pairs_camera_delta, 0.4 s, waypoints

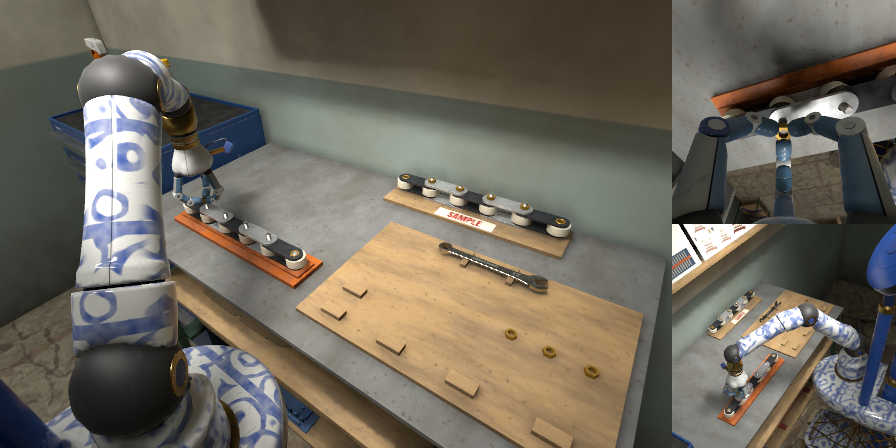R -318 -54 927, 8 81 58, 8 58 -81, 12, tips 0 -15 132, 12 6 132, -12 7 132. Base. Camera 542, -7 -81 -58

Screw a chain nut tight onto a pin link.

position x=+0 y=+7 z=+5 grip=-12 thumb thumb_x=+0 thumb_y=+6 thumb_z=-3 index index_x=-7 index_y=-5 index_z=-5 middle middle_x=+7 middle_y=-5 middle_z=-5 | base forward=+0 left=+0 turn_left=+0.0
